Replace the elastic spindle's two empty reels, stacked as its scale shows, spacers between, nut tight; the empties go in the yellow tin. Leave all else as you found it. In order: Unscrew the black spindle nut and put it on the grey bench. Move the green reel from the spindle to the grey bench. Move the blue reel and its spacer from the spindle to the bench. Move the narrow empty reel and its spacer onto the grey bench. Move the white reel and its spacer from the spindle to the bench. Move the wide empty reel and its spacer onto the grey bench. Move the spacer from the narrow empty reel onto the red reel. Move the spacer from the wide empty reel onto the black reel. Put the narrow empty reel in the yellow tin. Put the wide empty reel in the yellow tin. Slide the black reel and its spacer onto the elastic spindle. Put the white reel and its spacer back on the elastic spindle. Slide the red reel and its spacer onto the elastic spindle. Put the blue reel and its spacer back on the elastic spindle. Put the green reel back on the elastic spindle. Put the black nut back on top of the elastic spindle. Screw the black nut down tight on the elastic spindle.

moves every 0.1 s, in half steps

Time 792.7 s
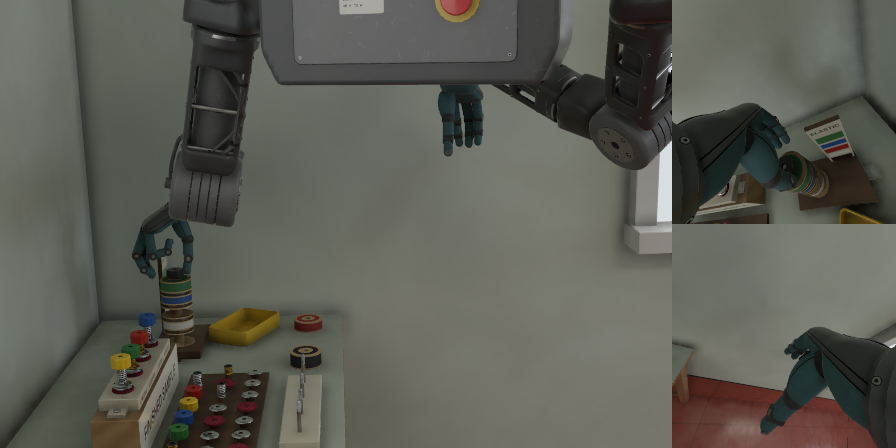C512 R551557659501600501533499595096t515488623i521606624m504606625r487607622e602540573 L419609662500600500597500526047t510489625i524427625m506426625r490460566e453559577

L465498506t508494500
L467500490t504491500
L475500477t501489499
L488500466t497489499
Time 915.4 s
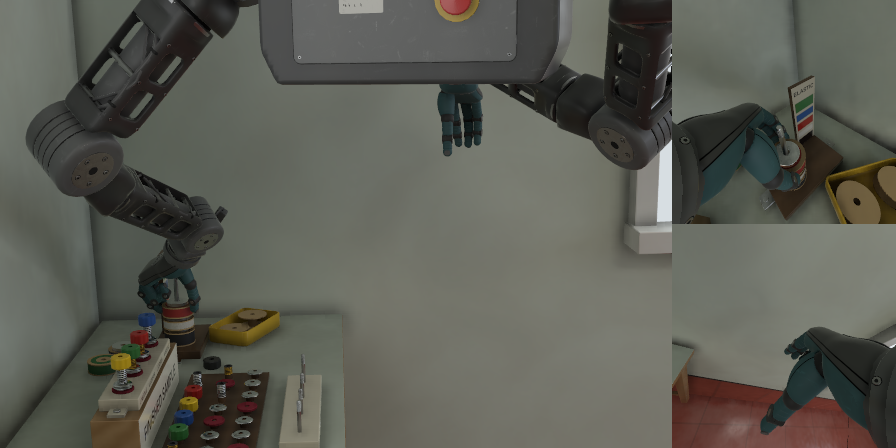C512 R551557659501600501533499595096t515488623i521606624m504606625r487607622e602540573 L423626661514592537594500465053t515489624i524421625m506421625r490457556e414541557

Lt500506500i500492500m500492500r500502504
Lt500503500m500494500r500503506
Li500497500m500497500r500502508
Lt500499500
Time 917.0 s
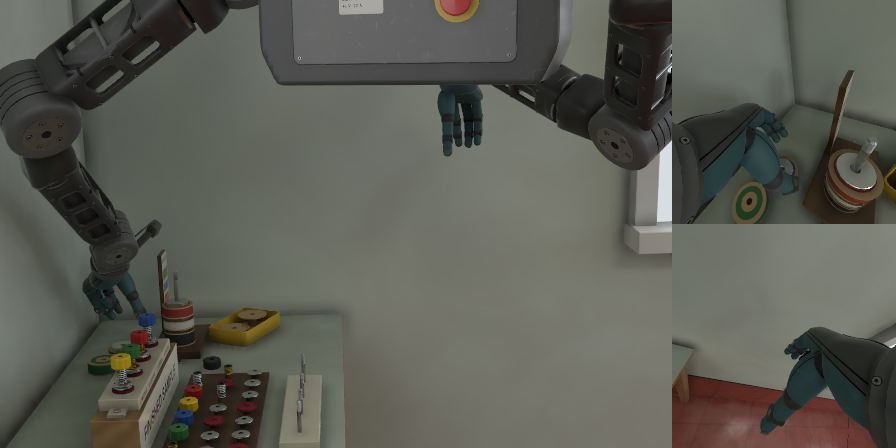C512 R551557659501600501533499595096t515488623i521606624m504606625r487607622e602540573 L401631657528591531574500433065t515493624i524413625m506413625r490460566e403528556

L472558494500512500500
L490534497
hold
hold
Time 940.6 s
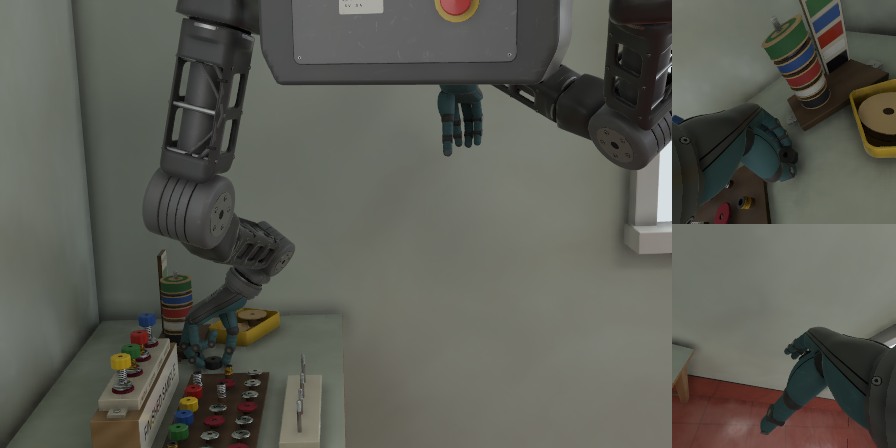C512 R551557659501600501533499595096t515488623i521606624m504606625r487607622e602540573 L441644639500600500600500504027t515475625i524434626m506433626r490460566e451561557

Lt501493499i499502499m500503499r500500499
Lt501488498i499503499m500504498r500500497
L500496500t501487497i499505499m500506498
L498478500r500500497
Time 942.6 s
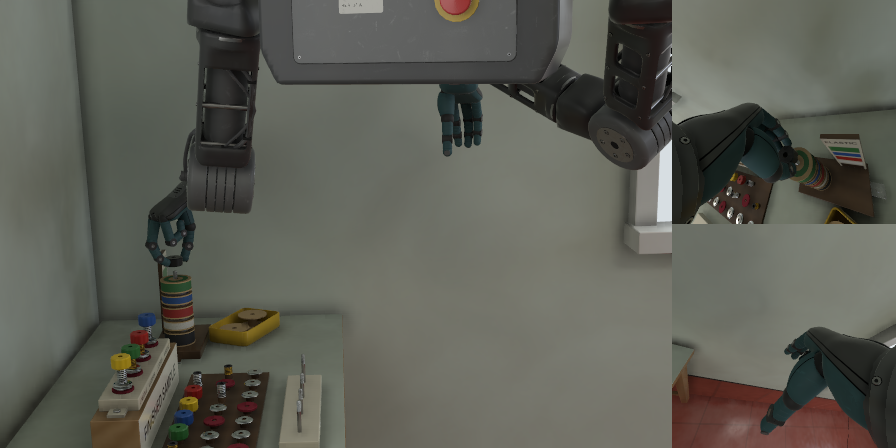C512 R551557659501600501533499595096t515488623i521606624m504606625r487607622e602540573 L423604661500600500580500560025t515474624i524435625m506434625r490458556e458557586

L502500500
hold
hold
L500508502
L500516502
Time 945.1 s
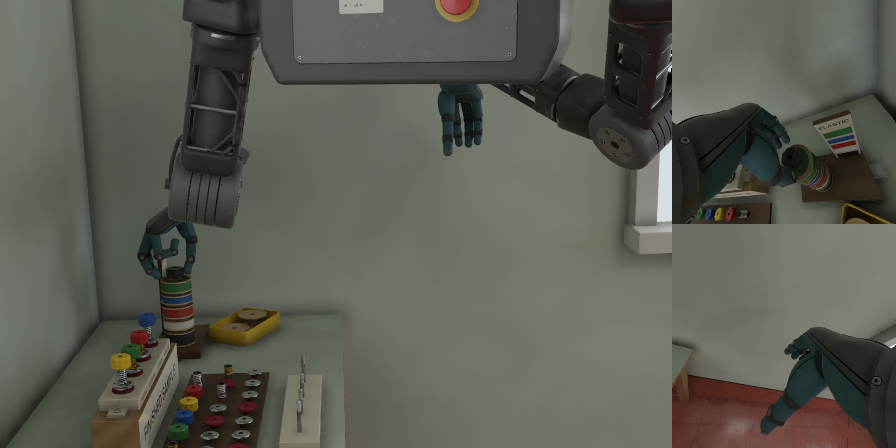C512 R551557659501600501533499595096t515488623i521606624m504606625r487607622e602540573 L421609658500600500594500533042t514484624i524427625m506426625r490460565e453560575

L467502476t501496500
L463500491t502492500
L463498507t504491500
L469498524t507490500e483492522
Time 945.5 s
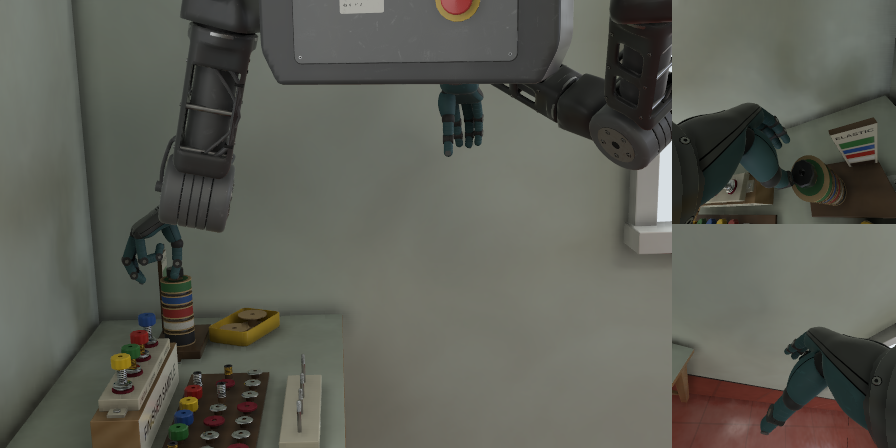C512 R551557658501600501533499595096t515488623i521606624m504606625r487607622e602540573 L415610655500600500594500533041t509482624i524427625m506426625r490460566e450560573

L483498534e488492531
L499496538t510498500
L516498534t507503500
L528502520t504506501
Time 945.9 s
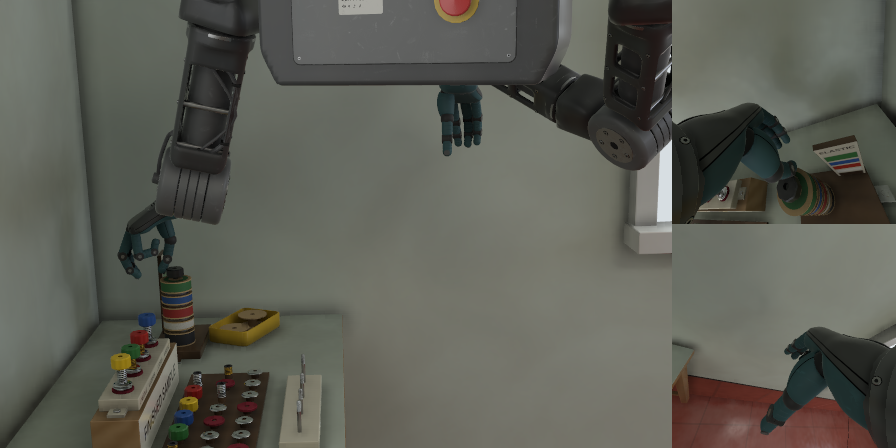C512 R551557659501600501533499595096t515488623i521606624m504606625r487607622e602540573 L413609662500600500594500533031t519472623i524427625m506426625r490460566e449558579

L533504506t500507501
L535502492t497508501
L531502480t495508501
L516504468t493507501
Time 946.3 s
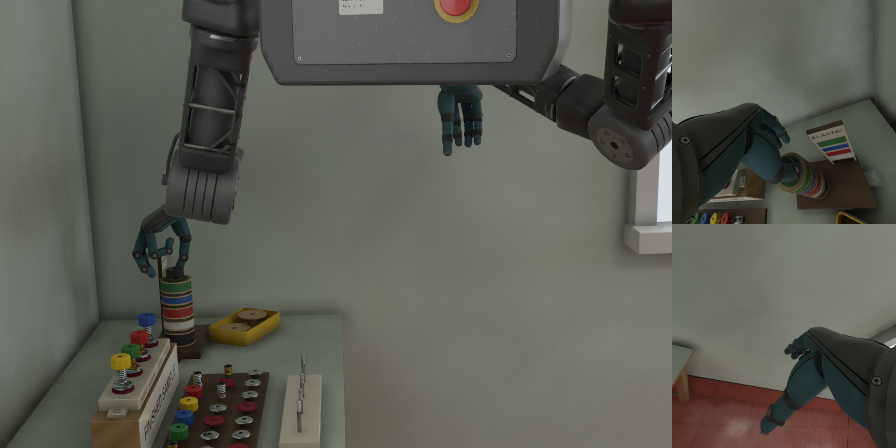C512 R551557659501600501533499595096t515488623i521606624m504606625r487607622e602540573 L420609662500600500594500533040t523481625i524427625m506426625r490460566e452559578

L501504464t491503500
L484502468t491498499
L473500476t493494499
L465500489t496491499
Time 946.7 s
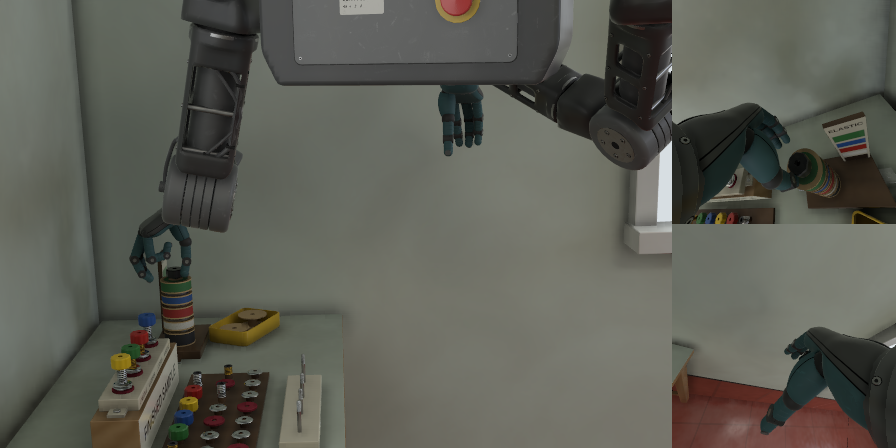C512 R551557659501600501533499595096t515488623i521606624m504606625r487607622e602540573 L419610656500600500594500533047t511489624i524427625m506426625r490460566e451560573

L465500506t500489499
L471498520t504489500
L484498532t507493500
L499498536t510497501
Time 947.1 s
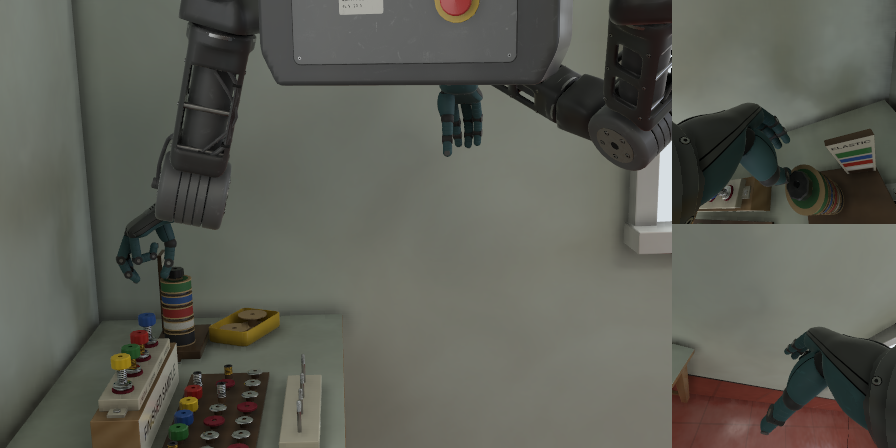C512 R551557658501600501533499595096t515488623i521606624m504606625r487607622e602540573 L413610658500600499594500533033t507474623i524427625m506426625r490460566e449559575

L513498536t510502501
L529500524t507506502
L535502509t503508502
L535502492t500510502
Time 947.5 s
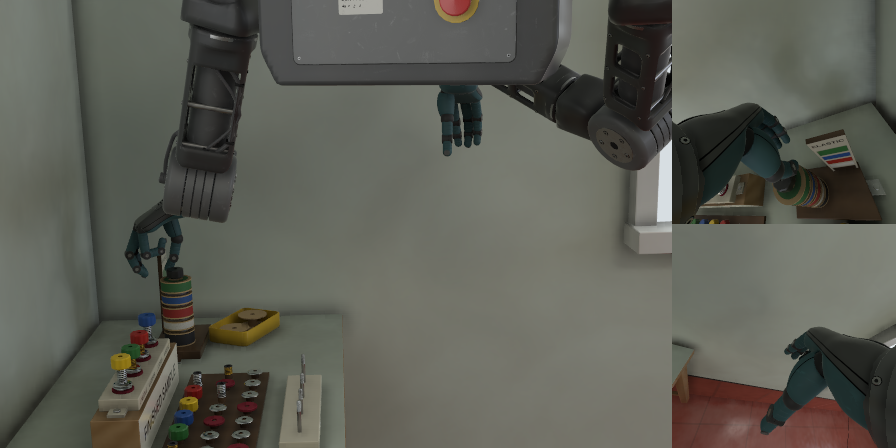C512 R551557659501600501533499595096t515488623i521606624m504606625r487607622e602540573 L416609663500600500594500533032t521473624i524427625m506426625r490460566e451559580

L529504478t497509501e505506478
L516504468t494508500
L503504462t491504500
L486504466t490499499
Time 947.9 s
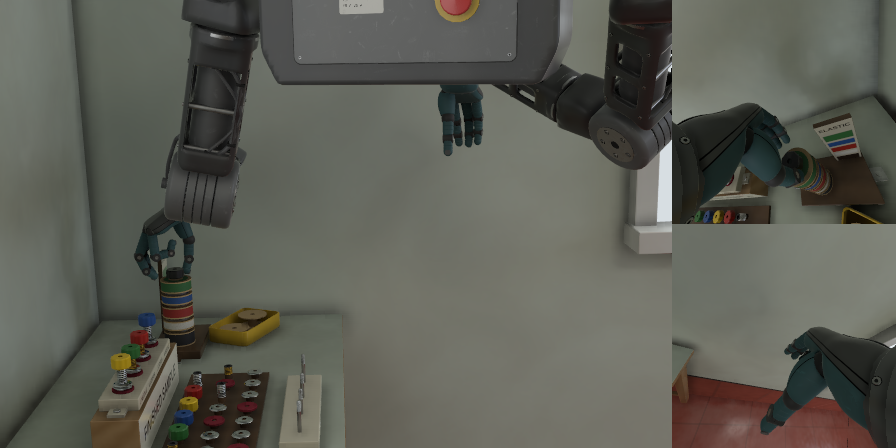C512 R551557659501600501533499595096t515488623i521606624m504606625r487607622e602540573 L421609659500600500594500533047t520488625i524427625m506426625r490460566e452560575

L473502474t492494499
L465500491t495491499
L465500506t500489499
L471498522t504489500
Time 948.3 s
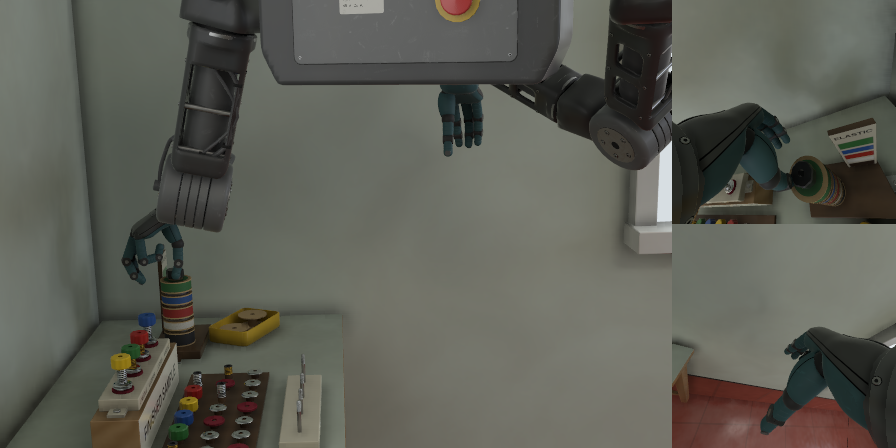C512 R551557658501600501533499595096t515488623i521606624m504606625r487607622e602540573 L415610655500600500594500533043t507484624i524427625m506426625r490460566e450560573

L482498532t507492500
L499496536t510496501
L515498536t511502501
L529500524t508506502
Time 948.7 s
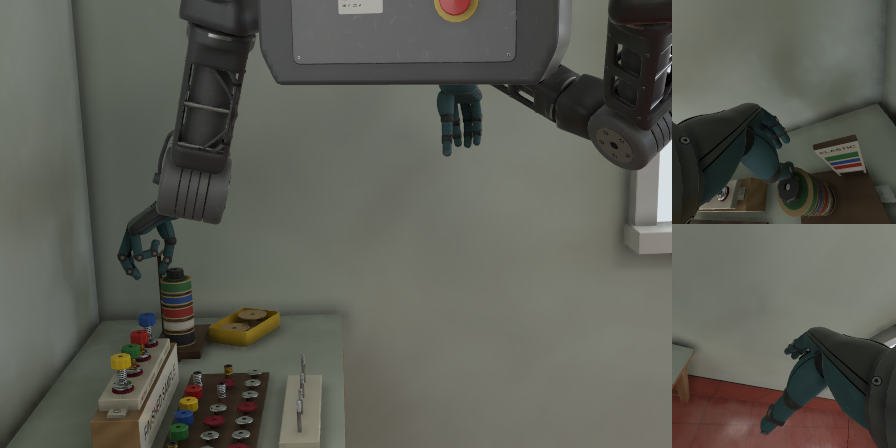C512 R551557659500600501533499595096t515488623i521606624m504606625r487607622e602540573 L413609662500600500594500533029t515471623i524427625m506426625r490460566e450558579

L535502509t504509502
L535502492t500510502
L531504482t496510501
L518504482t494508500
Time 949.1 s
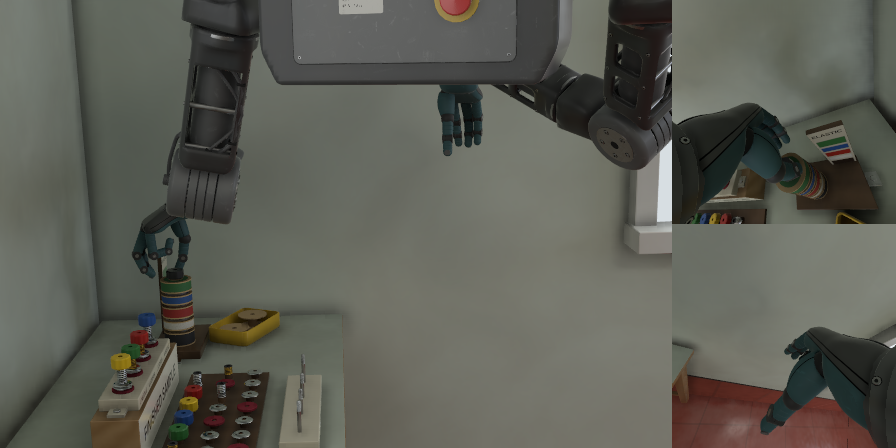C512 R551557659501600501533499595096t515488623i521606624m504606625r487607622e602540573 L419609663500600501594500533037t523478625i524427625m506426625r490460566e453559578

Lt492504500
Lt492500500
Lt493498500
L499500496t495496499
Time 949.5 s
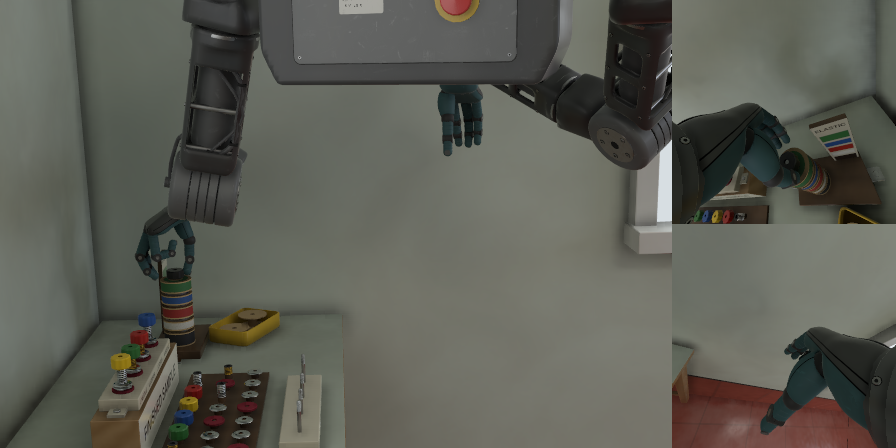C512 R551557659501600501533499595096t515488623i521606624m504606625r487607622e602540573 L421610661500600500594500533045t515486625i524427625m506426625r490460566e453559578

L498500484t497495499
L494500471t499494499
L484502470t499492499
L473500478t500491499e480500479
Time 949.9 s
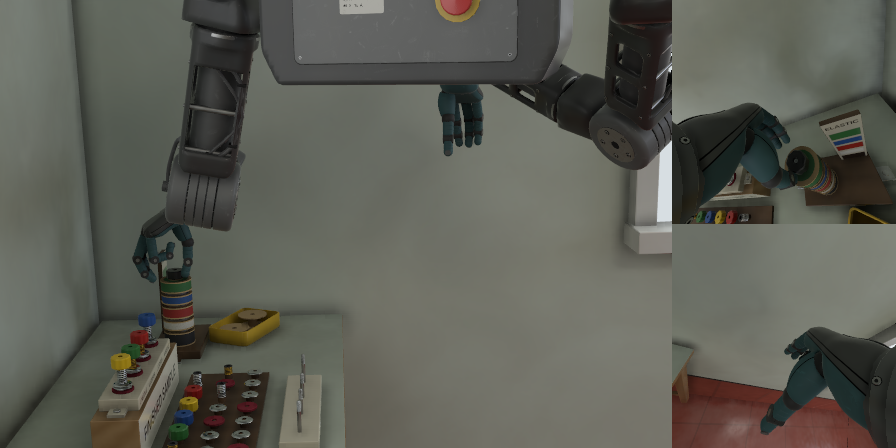C512 R551557659501600501533499595096t515488623i521606624m504606625r487607622e602540573 L420610657500600500594500533044t512485624i524427625m506426625r490460566e452560573

L467498494t502491499
L465498508t504492500
L473498523t506494500
L483498534t507496500
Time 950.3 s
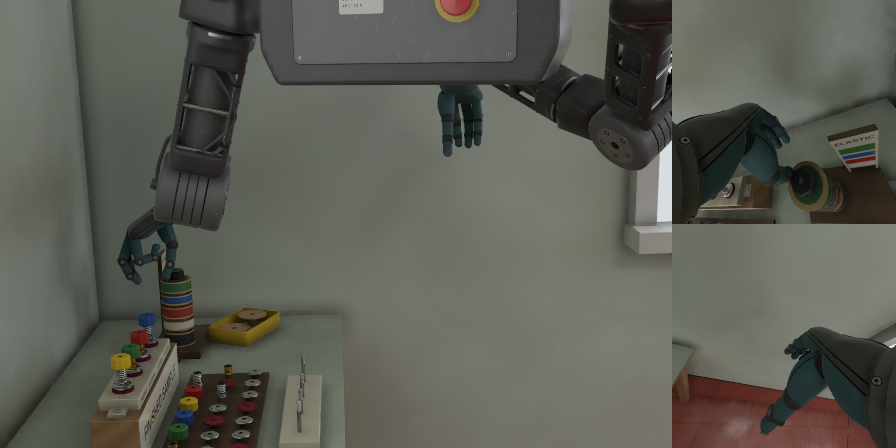C512 R551557658501600501533499595096t515488623i521606624m504606625r487607622e602540573 L414610656500600500594500533035t509476623i524427625m506426625r490460566e449559574

L501500536t508501501
L516500532t506505501
L530502520t503507502
L535502509t500509502
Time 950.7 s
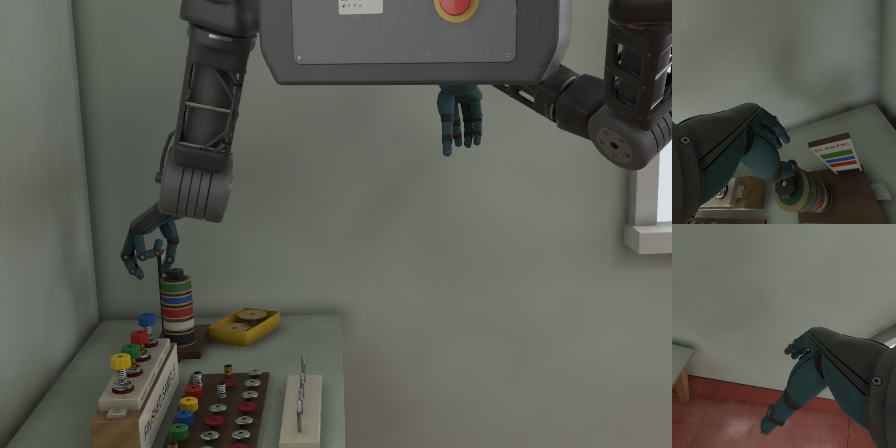C512 R551557659501600501533499595096t515488623i521606624m504606625r487607622e602540573 L414609662500600500594500533030t519471623i524427625m506426625r490460566e450558579

L537504493t498511502
L531504480t495510501
L519504466t492508500
L503502462t491503499
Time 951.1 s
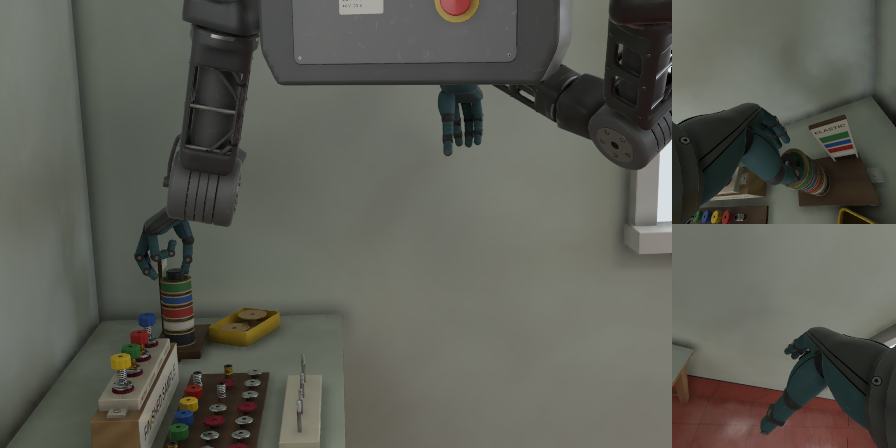C512 R551557659501600501533499595096t515488623i521606624m504606625r487607622e602540573 L421610660500600500594500533044t521485625i524427625m506426625r490460566e453560576

L486502466t491498499
L473500476t494495499
L465500491t497493499
L463500507t501492500
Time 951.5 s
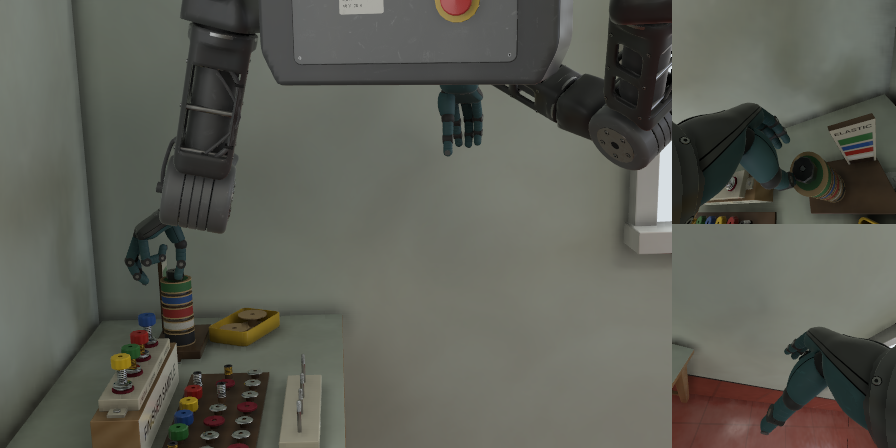C512 R551557659501600501533499595096t515488623i521606624m504606625r487607622e602540573 L416610655500600500594500533044t509485624i524427625m506426625r490460566e451560572

L471498524t504493500
L483498534t507494501e488490533
L503500541t509498501
L519500537t508502501
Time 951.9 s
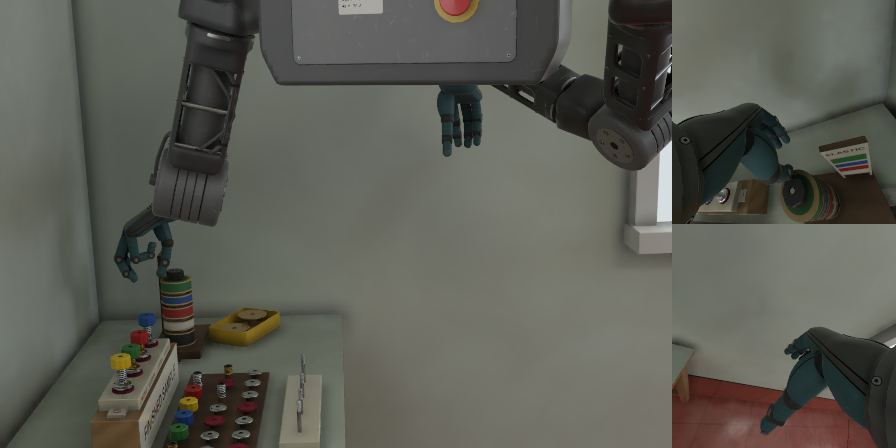C512 R551557659500600501533499595096t515488623i521606624m504606625r487607622e602540573 L412610660500600500594500533032t512473623i524427625m506426625r490460566e448558577

L533502524t506506501
L539502509t503508501
L539504491t499509501
L533502478t497508501
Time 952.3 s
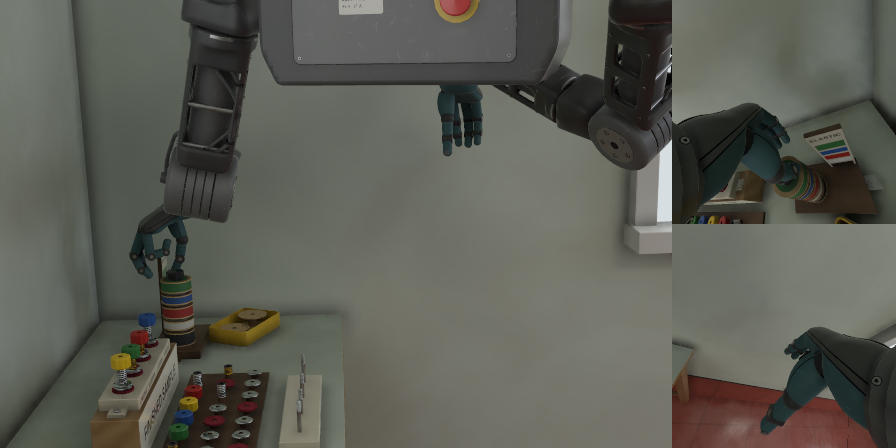C512 R551557659501600501533499595096t515488623i521606624m504606625r487607622e602540573 L418610663500600500594500533036t522478624i524427625m506426625r490460566e452559580

L517502466t494506500
L501504460t492503500
L484502466t493498500
L471500476t494494500
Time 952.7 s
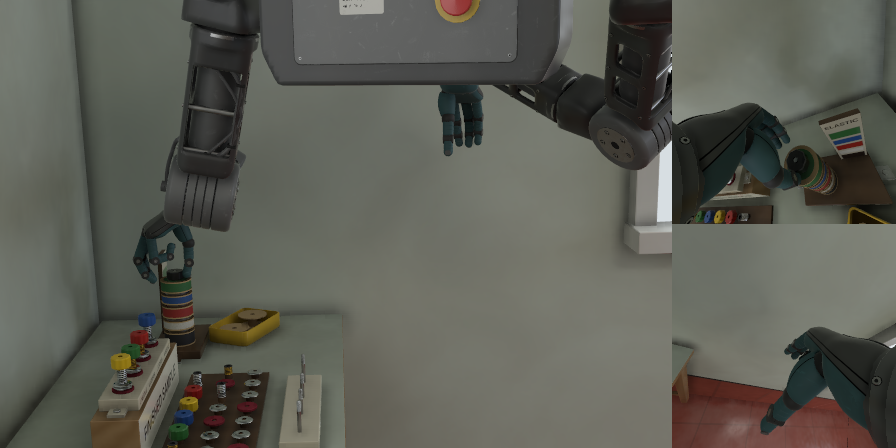C512 R551557659501600501533499595096t515488623i521606624m504606625r487607622e602540573 L420610656500600500594500533047t515488625i524427625m506426625r490460566e452560573

L465498493t497492499
L463500507t501491499
L471498522t504491499
L481498534t508492500
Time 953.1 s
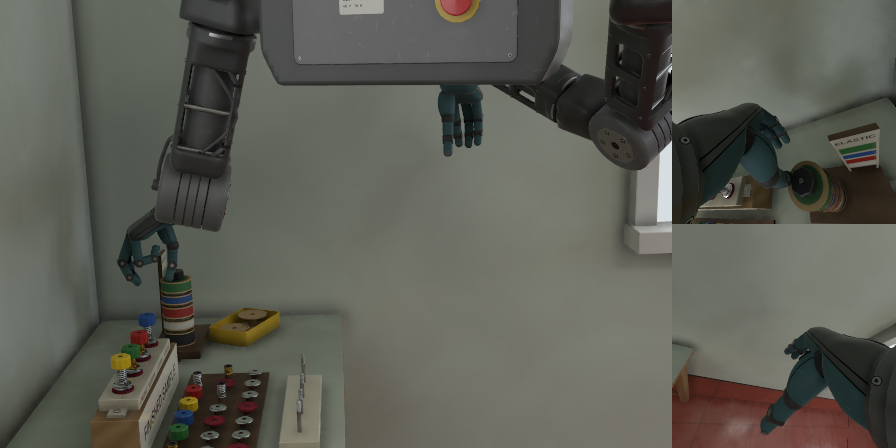C512 R551557658501600501533499595096t515488623i521606624m504606625r487607622e602540573 L413610656500600499594500533038t506479623i524427625m506426625r490460566e449560573

L499498542t510497501
L517500539t510502501
L533502524t506505501
L539502509t503507501
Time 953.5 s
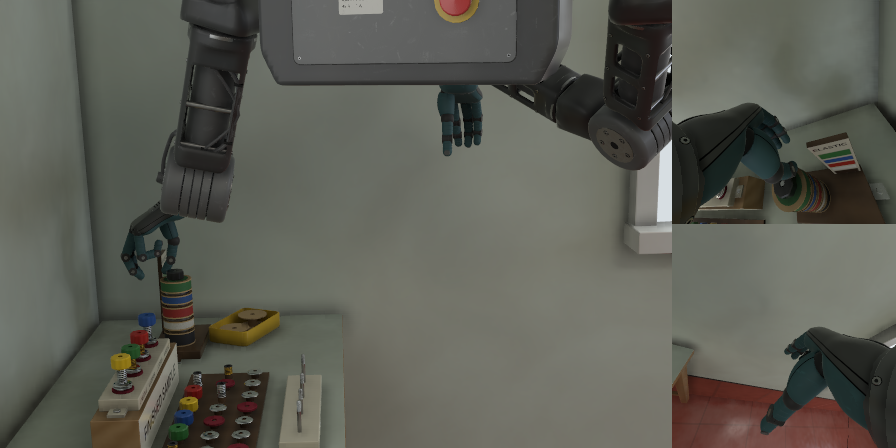C512 R551557659501600501533499595096t515488623i521606624m504606625r487607622e602540573 L415610663500600500594500533032t519473623i524427625m506426625r490460566e451558580

L537502491t499507501e509504491
L531502480t497507501
L526502485t494506501
L525504495t492503501
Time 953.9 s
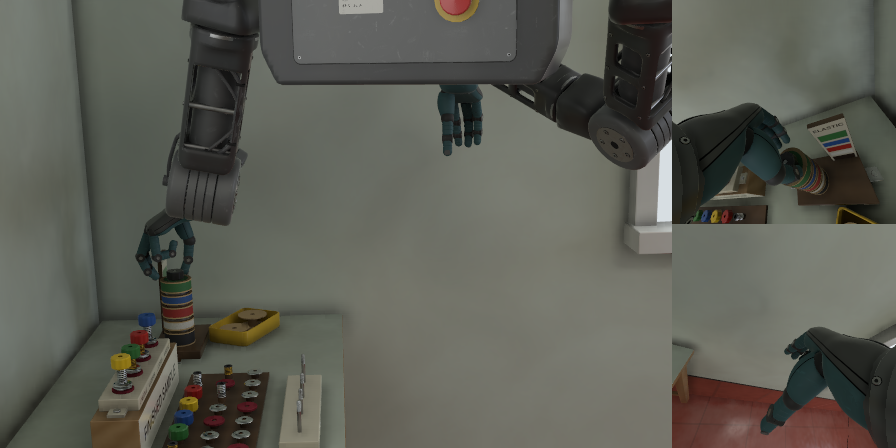C512 R551557659501600501533499595096t515488623i521606624m504606625r487607622e602540573 L421610661500600500594500533041t520482625i524427625m506426625r490460566e453559578

L518500504t493500500
Lt497498500
Lt500497499
hold
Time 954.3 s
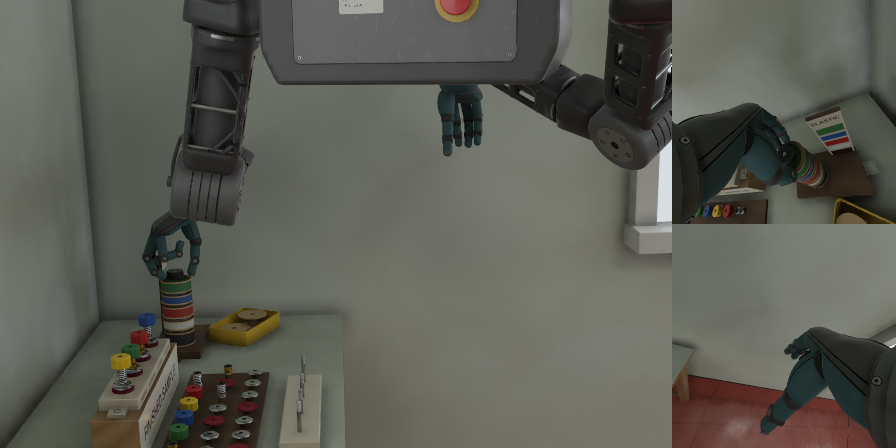C512 R551557659501600501533499595096t515488623i521606624m504606625r487607622e602540573 L424610662500600500594500533039t515480624i524427625m506426625r490460566e454559578

L500500500500498500500
L500500500500488500500
L500500500500478500500
L500500502500474500500
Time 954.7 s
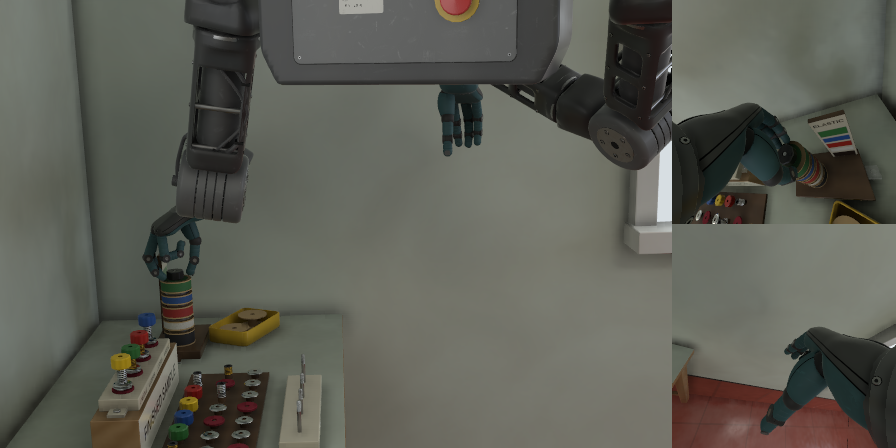C512 R551557659501600501533499595096t515488623i521606624m504606625r487607622e602540573 L423610661500600500591500541038t515480624i524427625m506426625r490460566e455559580

L500500502500476500500
L500500500500484500500
hold
hold
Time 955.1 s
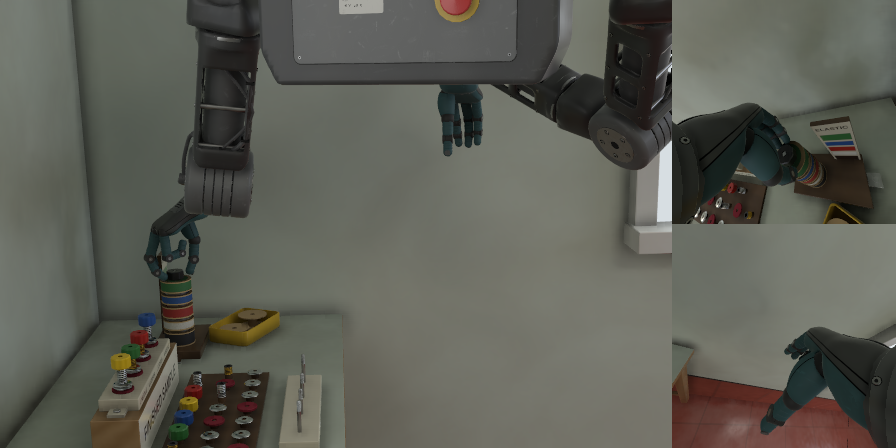C512 R551557659501600501533499595096t515488623i521606624m504606625r487607622e602540573 L423610662500600500586500551038t515480624i524427625m506426625r490460566e457558584

Lt500495500i500505500m500506500
Lt500489500i500512500m500512500
hold
Lt500498500i500500499m500501499
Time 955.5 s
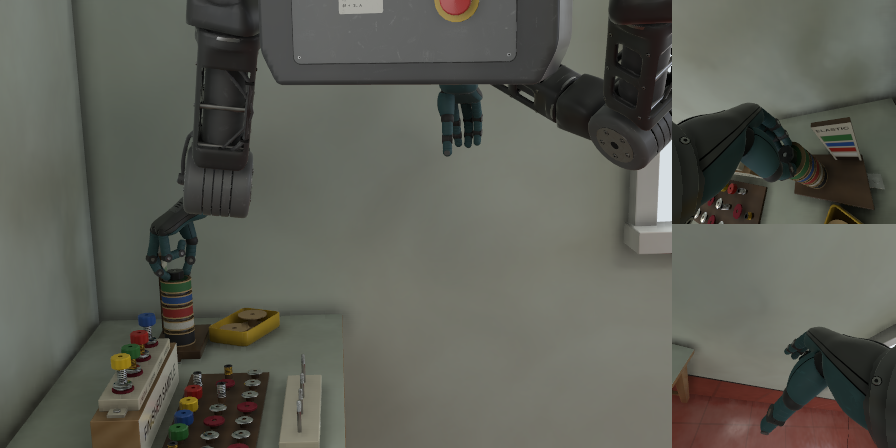C512 R551557659501600501533499595096t515488623i521606624m504606625r487607622e602540573 L423610662500600500586500551026t515474625i524434626m506433627r490460566e457558584

Lt502483494i499505497m500507495r500500498
Lt504468486i498513494m500514492r500500497
L500500500500502500500t504463483i497519494m499519491
L500500500500516500500t503465484r500500497
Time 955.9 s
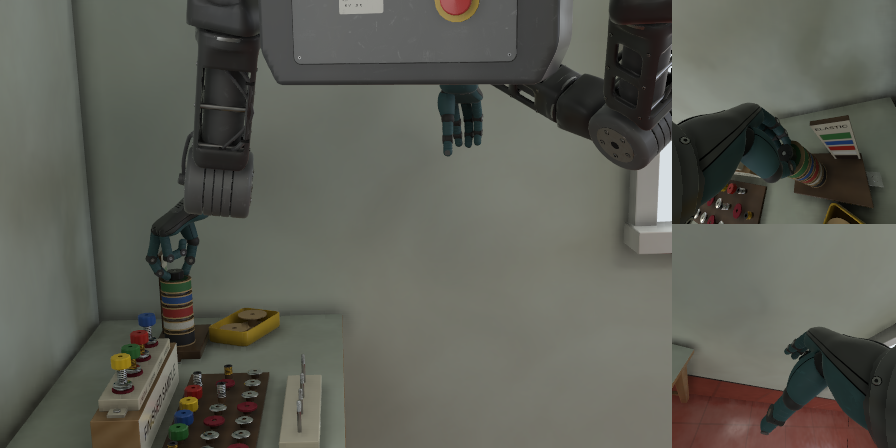C512 R551557659501600501533499595096t515488623i521606624m504606625r487607622e602540573 L424610662500600500586500551023t516471623i524433624m506432625r490460563e457558584

L500500500500530500500t502470488i498517495m500518493r500500497
L500500498500538500500t501475491i498515496m501515495
L498500498500540500500t500471488i498517495m501517493r500500497
L498500502500540500500t499467485i497519494m500518493
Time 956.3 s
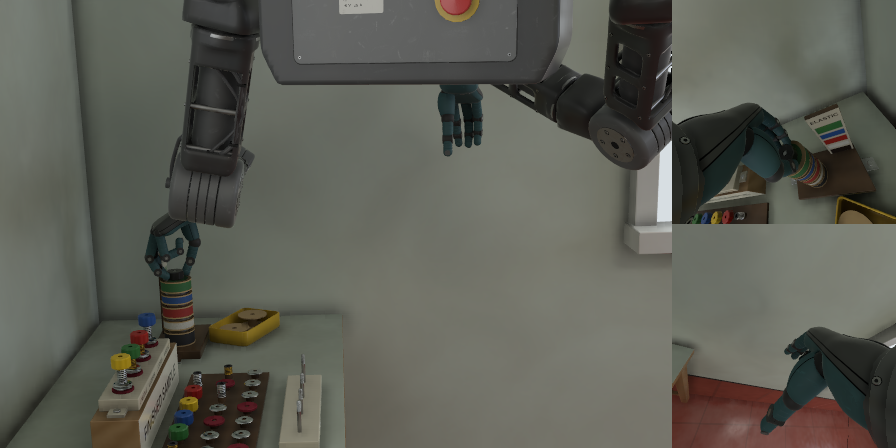C512 R551557659501600501533499595096t515488623i521606624m504606625r487607622e602540573 L424610661500600500597500525023t520471624i524433625m505434625r490460559e454560577

L498500502500540500500t498463483i497521493m500519492r500499497e466500463
L498500504502542500500m500518492
L499500504502542498500t495463482m500517492
L499498506502542498500t493463482m501515492r500499499
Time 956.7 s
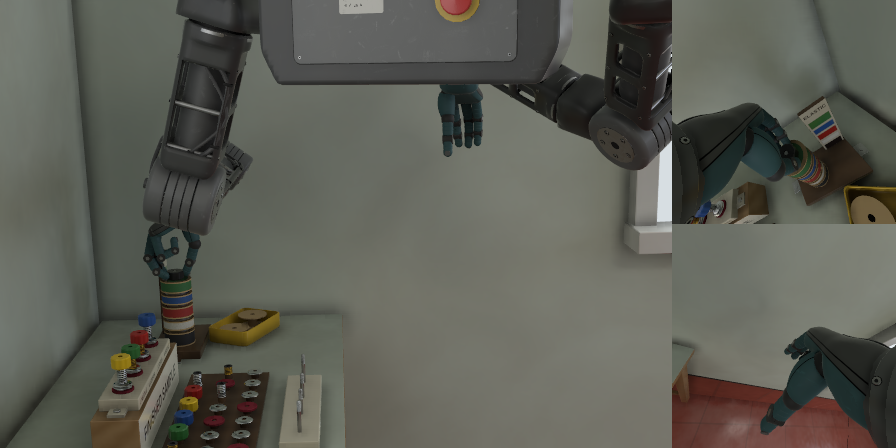C512 R551557658500600501533499595096t515488623i521606624m504606625r487607622e602540573 L424610661500600500600500497021t525470623i522433625m504437624r490459557e447560569

L499498506502542498500
L499498506502542500500t490464483i499522492r499499499
L499498508502542500500t489464482m501515493r499499499
L499498508502542498500t488464482
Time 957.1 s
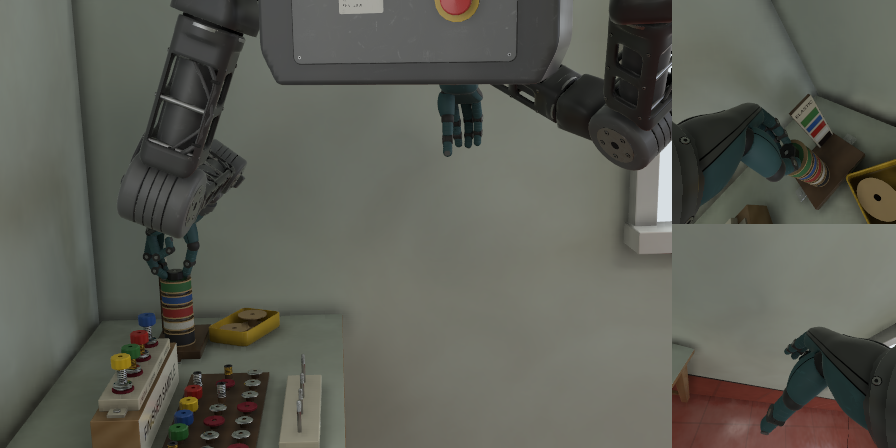C512 R551557658500600500533499595096t515488623i521606624m504606625r487607622e602540573 L424610660499600499595501469021t525471623i523433625m505437624r489457556e441558562

L499498508502544498500
L501498508502544498500t486464482i498521492m501514493e455480474
L501498508502544498500e452478478
L501498508500544498500
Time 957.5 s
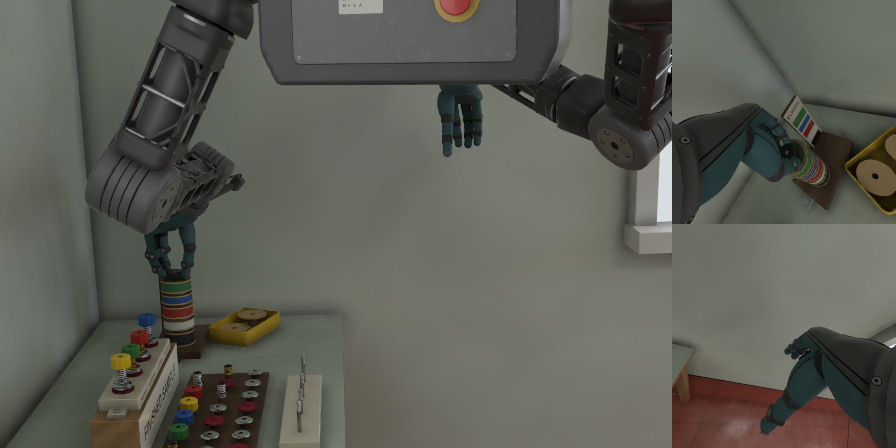C512 R551557658500600501533499595096t515488623i521606624m504606625r487607622e602540573 L423610660499600499584500446021t524471623i524433625m505437624r489457556e433555556

L501498508502544498500t486464483i498520493m501513494
L501498508502544498500
L503498508502540498500t491470488i498515496m500510496
L503498508502528498500t495490498i499505499m500503499
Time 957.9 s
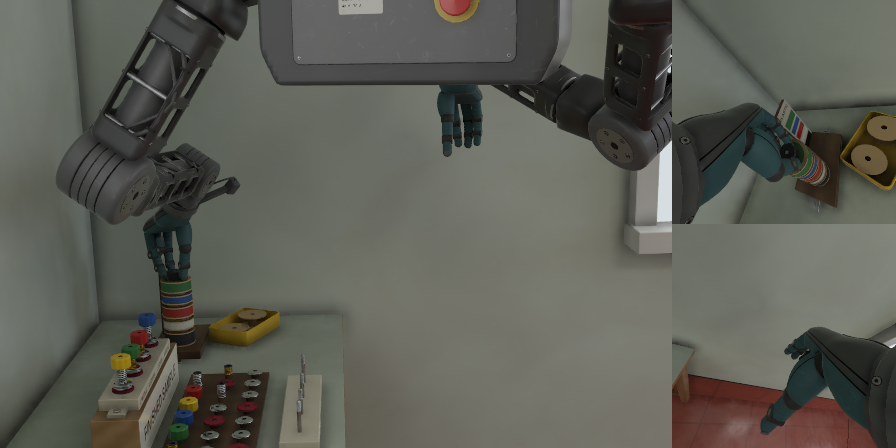C512 R551557658500600501533499595096t515488623i521606624m504606625r487607622e602540573 L423610661499600499566500425021t524471624i525433625m505437624r489457556e425550552

Lt500501500i499499500m500499500
Lt500503500i500497500m501496500
L503498506500502498500t500504500i500495500m501494500
Lt495508500i500493500m501491500r500502504
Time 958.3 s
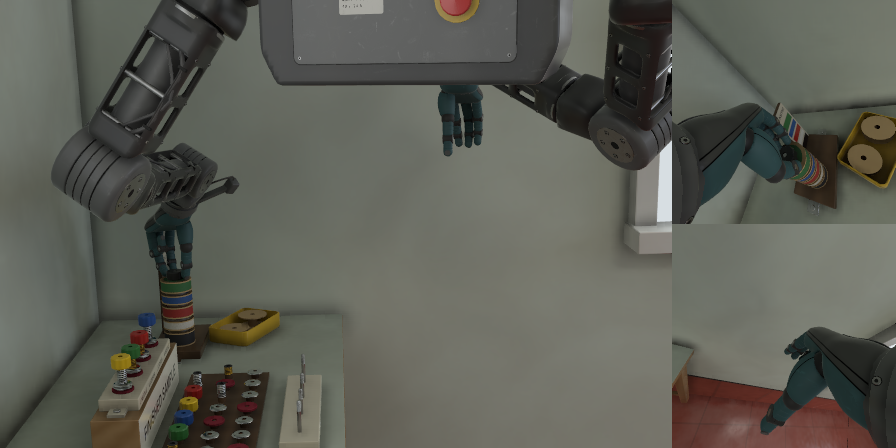C512 R551557659501600501533499595096t515488623i521606624m504606625r487607622e602540573 L424610662500600500561500421030t524475624i524428625m505432625r489457556e423549552

Lt493506500i500497500m501491500r500501505
Lm501495500r500500506
Lt496500500r501501506
Lm500501501
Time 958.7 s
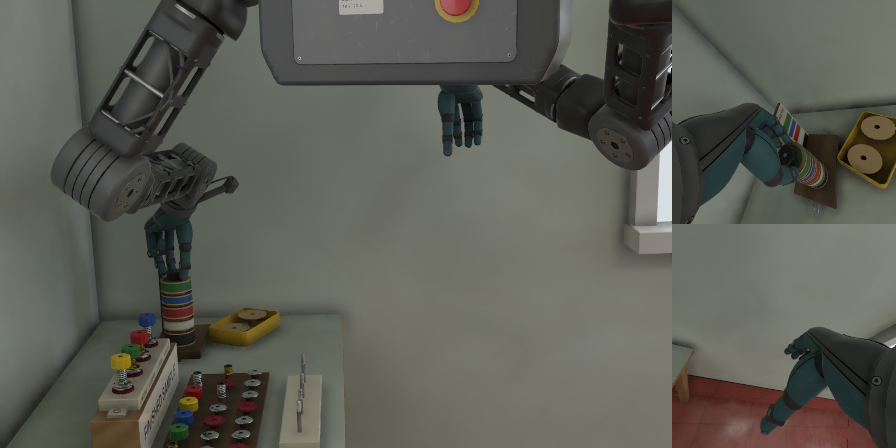C512 R551557659501600501533499595096t515488623i521606624m504606625r487607622e602540573 L424610662500600500561500421040t517480624i524426625m506426625r490459564e423549552

Lt498500501r500501503
hold
Lt499500500r500500501
hold
L500500498
L500498498500494500500
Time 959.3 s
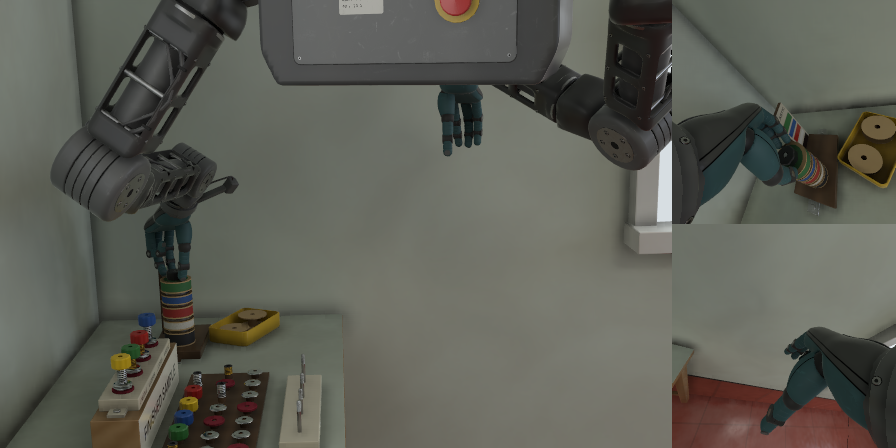C512 R551557659501600501533499595096t515488623i521606624m504606625r487607622e602540573 L424610661500600500562500421039t515480624i524426625m506426626r490460566e423549552

L502498498500464500500
L504498501500432500500e566542533
L506500503500414500500
L502500502500416502500
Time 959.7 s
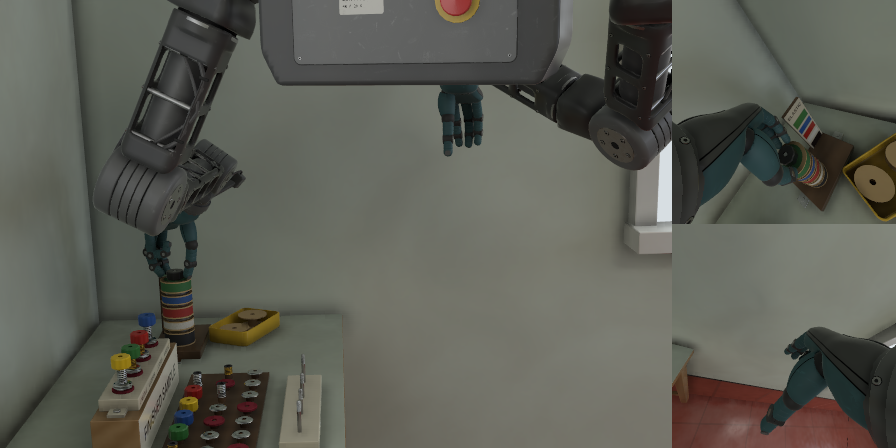C512 R551557659501600501533499595096t515488623i521606624m504606625r487607622e602540573 L424610661500600500591500458039t515480624i524426625m506426626r490460566e434556557

L502502500500444502500
hold
hold
hold
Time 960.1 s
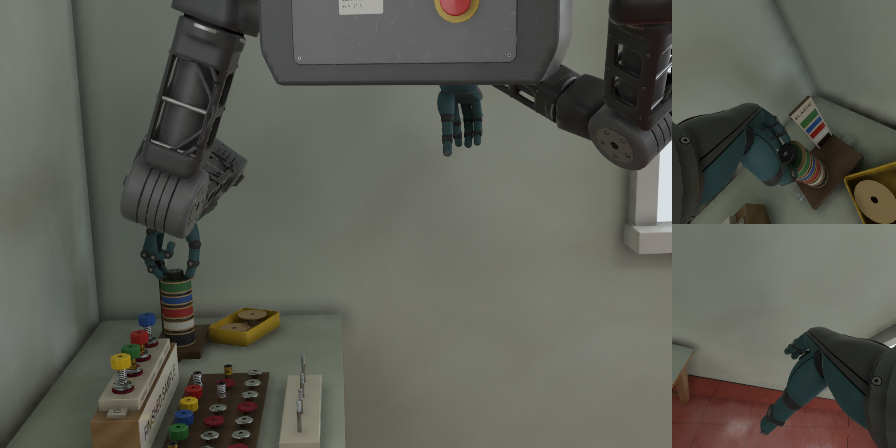C512 R551557659501600501533499595096t515488623i521606624m504606625r487607622e602540573 L424610661500600500597500474039t515480624i524426625m506426626r490460566e442559562

L500500502t500495500i500506500m500507500
Lt500489500i500512500m500513500
Lt500489500
Lt500496500i499503500m500501499
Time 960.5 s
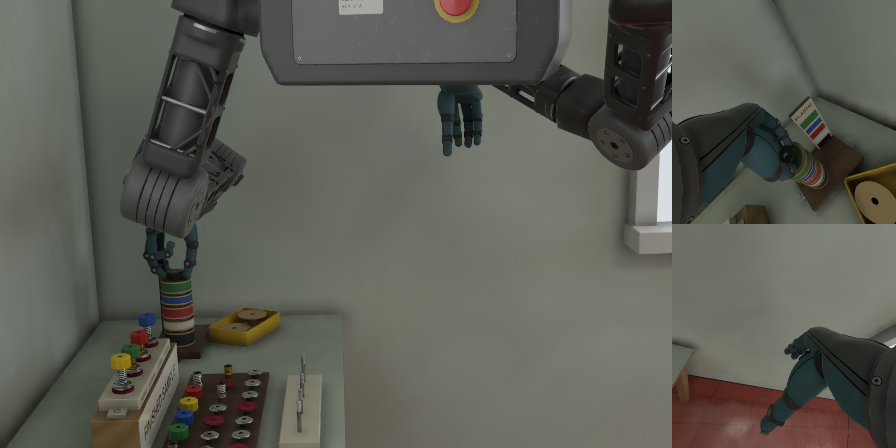C512 R551557659501600501533499595096t515488623i521606624m504606625r487607622e602540573 L423610662499600500597501474026t515475625i525434626m506434627r490460566e441559563

Lt501485496i498507498m500508496r500500499
Lt503470489i497514495m500515493r500500497
L500502500500502500500t505460481i497521491m499522489
L500500500500512500500i497522491r500500497
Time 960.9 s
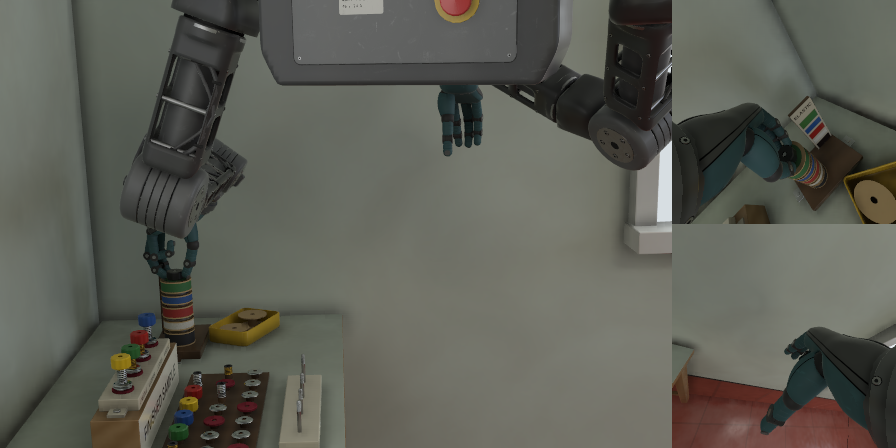C512 R551557659501600501533499595096t515488623i521606624m504606625r487607622e602540573 L424610662500600500596500473023t516472624i524434625m505434625r490460563e441559563

L500500498500526500500t505459480i497523491m499524489r500500497
L500500498500532500500t503463483i497521493m500522490
L500500498500534498500t500470488i497517495m501518493r500500497e463484477
L498500500500534498500t500468486i496518494m502518492
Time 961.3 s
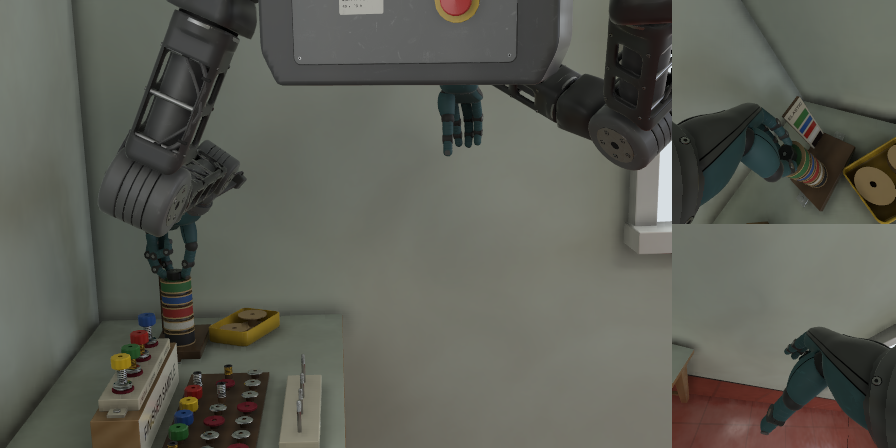C512 R551557659501600501533499595096t515488623i521606624m504606625r487607622e602540573 L424610661500600500587500452022t518472624i524434626m503436625r490459560e436556558

L500500500500534500500t498475490i497515495m503515494r500499497
L500500500500534500500t497473490i498516495
L502500502500536500500t495471489i498518494r500499498
L502500502500536498500t493468487i497519493m500515493r500499498
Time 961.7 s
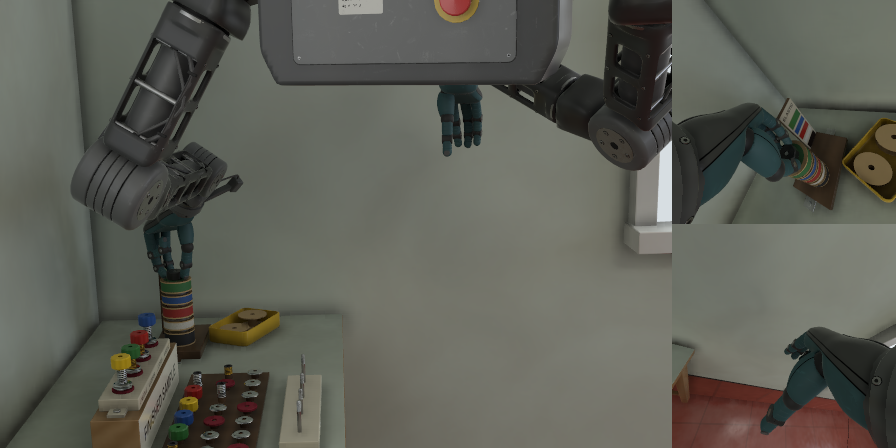C512 R551557658500600501533499595096t515488623i521606624m504606625r487607622e602540573 L423610661499600500573500432022t523472624i525434626m505438625r490458557e429553554

L504498502500534498500t494476492i498514496m500511496r500499499
L506498503500522498500t496492498i499505499m501503499r500500501
Lt498502500i501499500m501498500
Lt497504500i500497500m501495500r500501501
